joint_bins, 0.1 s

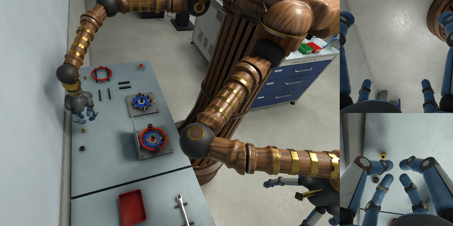R joints 26 88 -109 78 93 -71 -88, 773 -110 959, -2 1 -100, -77 64 2, 26, tips 0 -23 178, 23 -1 179, 0 23 179, -23 0 179. L joints 16 75 82 127 -82 -106 -20, 212 687 1111, 0 0 -100, 50 -87 0, 195, tips 0 110 179, 110 0 179, 0 -110 179, -110 0 179. Torso joints 424. Base. Camera 744 600 1763, -37 -53 -77, -87 48 9

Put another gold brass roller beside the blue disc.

124 125 128 118 129 128 123 34 128 128 128 128 128 128 128 128 128 128 128 128 128 128 128 128 127 128 128 255 128 128 128 128 128 128 128 128 128 128 128 128 127 128 128 128
